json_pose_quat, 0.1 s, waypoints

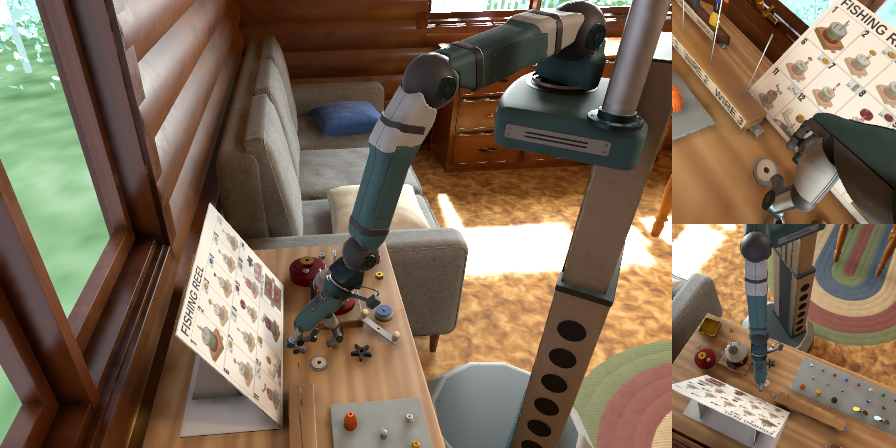R 358 511 38, -8 6 -99, 64 77 -1, 27, tips 16 18 106, 16 76 107, 7 44 74. Base. Camera -72 1126 839, 44 -72 -54, -86 -51 -1
{"arm": {"position": [0.358, 0.511, 0.038], "rotation": [0.049, -0.342, -0.938, -0.015], "gripper": 0.027, "thumb": [0.016, 0.018, 0.106], "index": [0.016, 0.076, 0.107], "middle": [0.007, 0.044, 0.074]}, "base": [0.000, 0.000, 0.000]}

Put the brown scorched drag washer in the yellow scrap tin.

{"arm": {"position": [0.361, 0.504, 0.135], "rotation": [0.049, -0.343, -0.938, -0.015], "gripper": 0.028, "thumb": [0.016, 0.017, 0.106], "middle": [0.007, 0.043, 0.074]}, "base": [0.000, 0.000, -0.001]}
